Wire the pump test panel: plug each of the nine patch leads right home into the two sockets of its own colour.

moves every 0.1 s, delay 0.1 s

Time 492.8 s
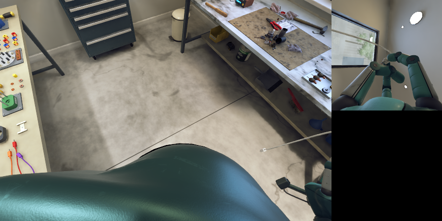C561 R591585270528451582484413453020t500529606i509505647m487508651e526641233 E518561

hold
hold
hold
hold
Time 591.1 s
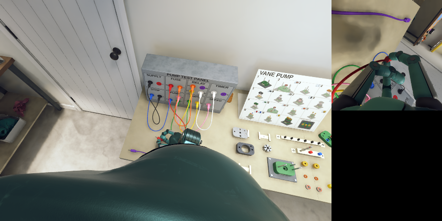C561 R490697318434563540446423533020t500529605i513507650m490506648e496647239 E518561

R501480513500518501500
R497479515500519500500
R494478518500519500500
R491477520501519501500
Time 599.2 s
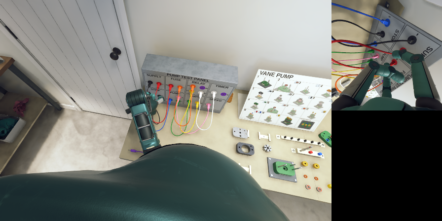C561 R482669357531560574523420556035t500529607i521512652m480512653e489644266 E518561

R522514461500518500500
R534512466499519501500
R542510470498519502500
R546510472498518502500
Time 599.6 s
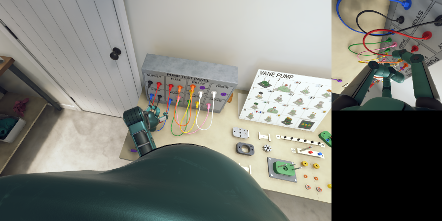C561 R490674340548560563536420548035t500529606i521512652m480512653e493646254 E518561

R546511472498518502500
R545515473498517502500
R545518474497517502500
R545522475497516503500
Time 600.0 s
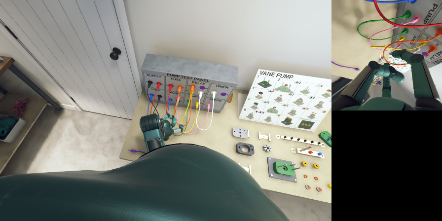C561 R509680327560564548550423539035t500529607i521512652m480512653e497647245 E518561

R544524476498516503500
R544525475498515503500
R542525474499513503500
R541524470500511501500
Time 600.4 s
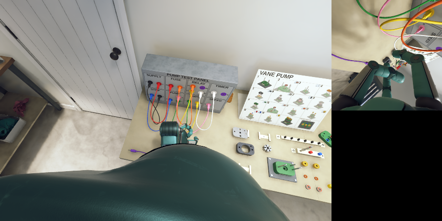C561 R528689316566568531562427529035t500529607i521512652m480512653e497647238 E518561

R539522467500508499500
R537521464501505497500
R534520463501503496500
R527518468501501496500
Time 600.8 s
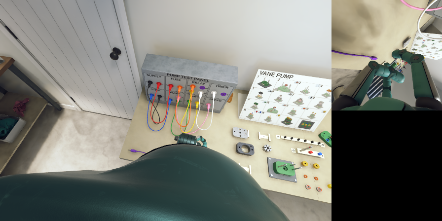C561 R544699302570568523565427521035t500529606i521512652m480512653e493646231 E518561

R520516475501500496500
R513513485
R507510492
R503507498
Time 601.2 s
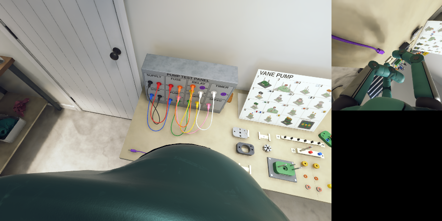C561 R553706292573565523562424519035t500529607i521512652m480512653e487645227 E518561

R501505499
hold
R500500500500501500500
hold
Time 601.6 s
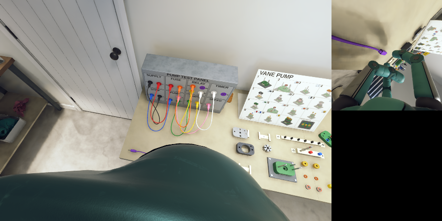C561 R554708291573564523561423519035t500529606i521512652m480512653e486645227 E518561

hold
hold
R500502501
R500505501
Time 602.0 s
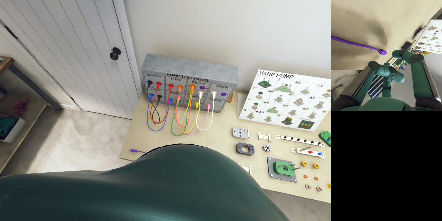C561 R554708291573564522562423519035t500529607i521512652m480512653e486645227 E518561

R501509500
R501511500
R500511500
R500511500
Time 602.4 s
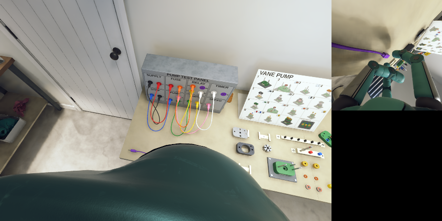C561 R554711291573564522562423519035t500529606i521512652m480512653e487645228 E518561

R500509500
R500505500
R500502500
hold
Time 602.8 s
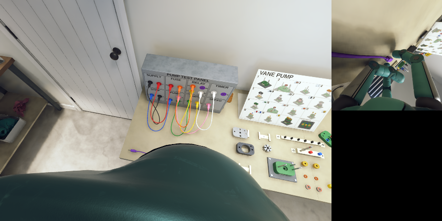C561 R554715291573564522562423519035t500529606i521512652m480512653e487645229 E518561

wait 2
Ri491495500m508495500
R500500500500500499500i483490492m518490491
Ri482489490m518489490
Ri482490489m518490489
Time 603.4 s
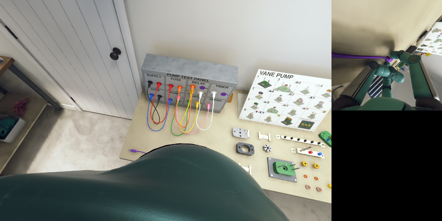C561 R555714291574564522561423519024t500529607i513508651m486508651e488645229 E518561

Ri483490488m517490488
Ri483490488
hold
Rt500500499
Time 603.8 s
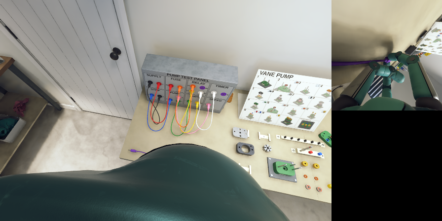C561 R554715291574564522561423519020t500529607i511506649m488507650e488645229 E518561

Rt500500498
hold
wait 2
R500496500
R500492502500499500500
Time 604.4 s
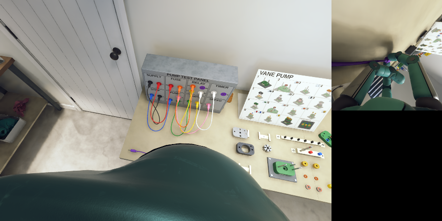C561 R554715291574564522561423519020t500529605i510506648m488507650e487645229 E518561

R501485507500496500500
R502480513500492500500
R504475521500488500500
R506473528500485500500
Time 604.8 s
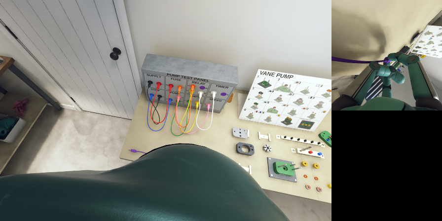C561 R555708295572564528559423523020t500529605i510506648m488507650e487645229 E518561

R507472533500483500500
R507472536500481500500
R507473536501481499500
R508473536501480499500
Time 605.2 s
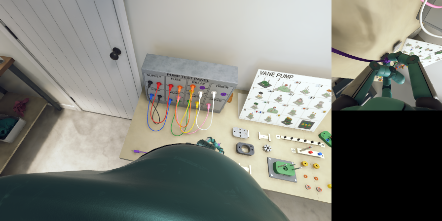C561 R557696309562564545552423538020t500529605i510506648m488507650e491646235 E518561

R508473536500480500500
R508472537500481500500
R507472537501481500500
R508473537501480500500
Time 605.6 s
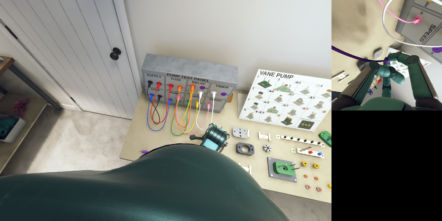C561 R560685324548563561539423550020t500529605i510506648m488507650e499647245 E518561

R508473537500480500500
R508473537500481500500
R507475535500482500500
R507478532500484500500
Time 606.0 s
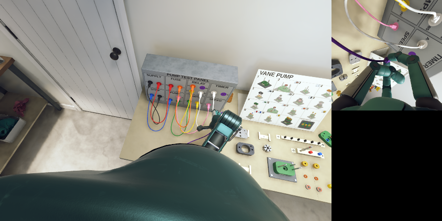C561 R563674340529563572524422558020t500529605i510506648m488507650e509645258 E518561

R506483527501487500500
R505488522501491500500
R503494515
R501497510
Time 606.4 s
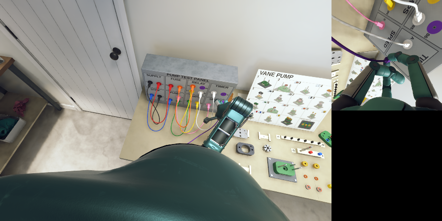C561 R565668350517562576514422561020t500529605i510506648m488507650e518641268 E518561

R501499506
R501500504
hold
hold
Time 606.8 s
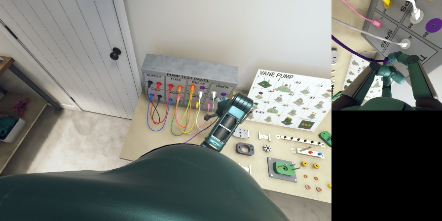C561 R566667353517562576514422561020t500529605i510506648m488507650e519639271 E518561

hold
R500500500
R500500502501499499500
R500500503
R500500503502500499500
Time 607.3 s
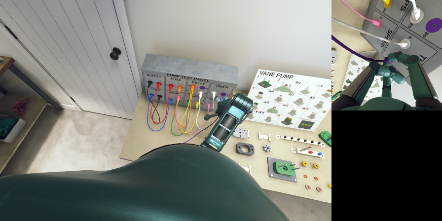C561 R566667354517562577513421560020t500529605i510506648m488507650e519639271 E518561

R501500504
R501500505
R501499506
R502499506
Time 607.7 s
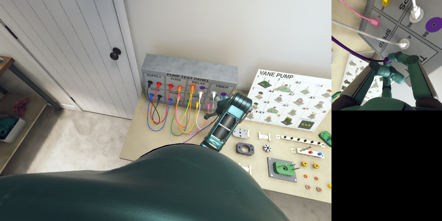C561 R566667355517560578512420559020t500529605i510506648m488507650e519639272 E518561

R502500506
R501500506
R501500506
R501500507
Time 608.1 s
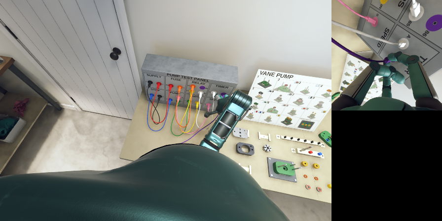C561 R567667358517560578513420559020t500529605i510506648m488507650e520638273 E518561

R502500508
R502500508
R502500509
R502500511
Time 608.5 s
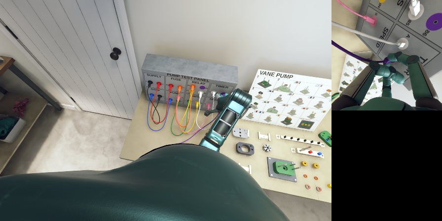C561 R567667360517561578513421559020t500529605i510506648m488507649e521638275 E518561

R503500512
R503500512
R503499513
R504499515
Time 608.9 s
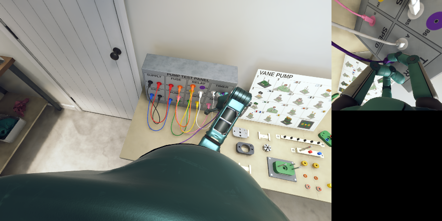C560 R567667361517561577513421560020t500529605i510506647m488507649e522637277 E518561

R504499517
R501502503500500500500
Rt500500501
hold
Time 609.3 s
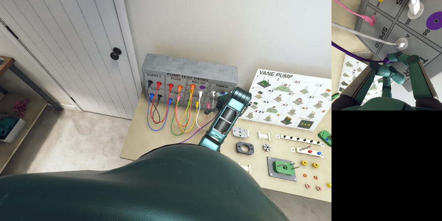C560 R567667361517561578513421559020t500529605i510506648m488507649e522637277 E518561

Rt500500502
hold
hold
R500502501
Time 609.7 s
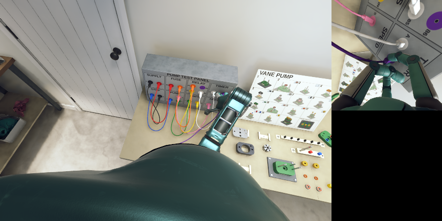C561 R567668361517561577513421560020t500529607i510506647m488507649e522637277 E518561

R499502499
R499502498
hold
hold
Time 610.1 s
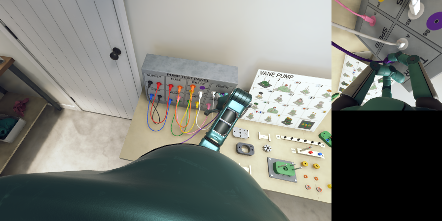C561 R567667360517561577513421559021t500530607i510506648m488507649e521637275 E518561

Rt500500499i500500497m501500497
Ri509505498m491505498
hold
Rt500500501i509505498m491505498
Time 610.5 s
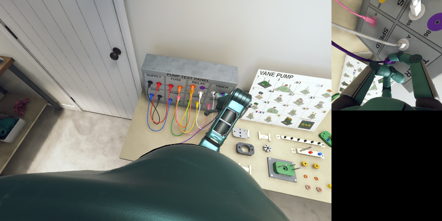C561 R567668359517561577513421560027t500530606i514508646m483510647e521637275 E518561

Rt500500501i508505503m494503503
Ri503502504m499501504
Rt500500498i498499503m503498503
Ri497498503m503498503
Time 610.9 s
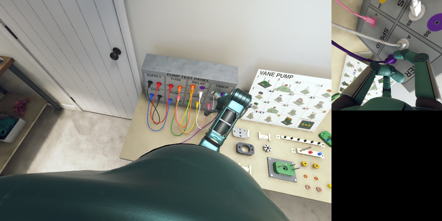C561 R567668359517561577513421560038t500530607i523513649m477513650e521638275 E518561

Ri499499503
Ri500500503
Rt500500501
hold
Rt500500501
R500498497t500500501
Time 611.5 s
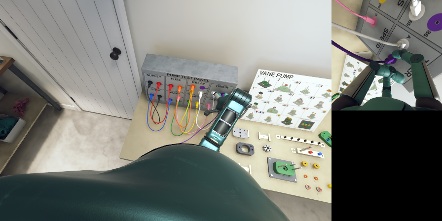C561 R567668359517561577513421560035t500530606i521512652m479512652e521638275 E518561

R499496493
R496495486500498500500
R493495479500495500500
R491498471500491500500
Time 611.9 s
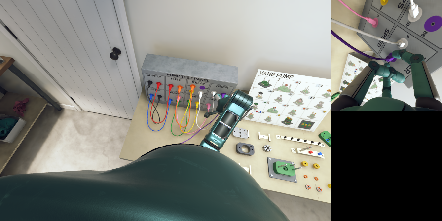C561 R566666355516561578512421560035t500530606i520512652m479512652e520638273 E518561

R489502466500487500500
R486507464499484500500
R484510465499482500500
R483512469500481500500
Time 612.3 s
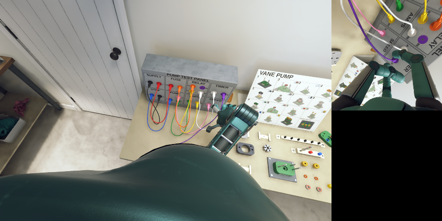C561 R560668342501562579500421562035t500530607i520512652m479512652e517642265 E518561

R481513474500481500500
R480514479500481500500
R479513482500481500500
R478514484500481500500
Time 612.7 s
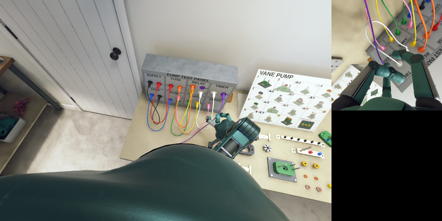C561 R551673331479562576483421559035t500530606i520512652m479512652e513644258 E518561

R478514485499481500500
R478514485499481500500
R478514486500481500500
R478515487500481500500
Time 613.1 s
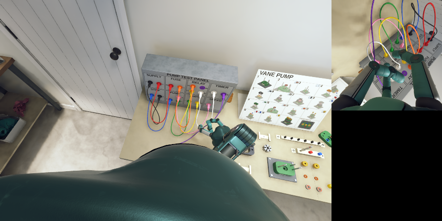C561 R542679325460562567468422553035t500530606i520512652m479512652e510645255 E518561

R478515489499481500500
R478515490499481500500
R479515491500481500500
R479516491500481499500
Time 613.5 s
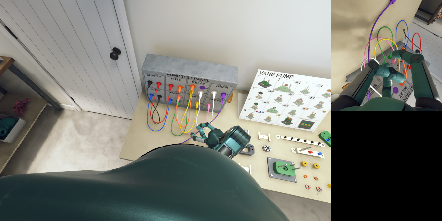C561 R532685320443562554455422543035t500530606i520512652m479512652e508646253 E518561

R478516492500482499500
R477516492499482500500
R477515493499481500500
R477515494500481499500
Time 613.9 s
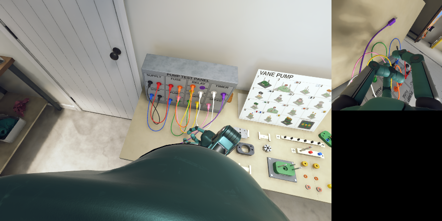C561 R522692316431563536445422530035t500530606i520512652m479512652e507646253 E518561

R476515494500481499500
R474515494500481499500
R473514495500482499500
R474515495500482499500
